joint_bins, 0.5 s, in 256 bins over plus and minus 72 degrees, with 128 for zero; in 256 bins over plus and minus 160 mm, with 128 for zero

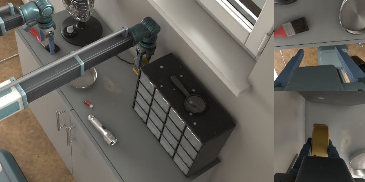R joints -3 215 215 0 -90 93, 881 -129 139, 0 0 -100, -100 1 0, 35. L joints 0 58 58 0 -90 0, 568 170 139, 0 0 -100, 0 -100 0, 80. Torso joints 689. Camera 62 -982 1616, 40 41 -82, 82 -57 11

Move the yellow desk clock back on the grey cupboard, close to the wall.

128 129 129 128 128 128 1 128 128 128 128 128 128 255 125
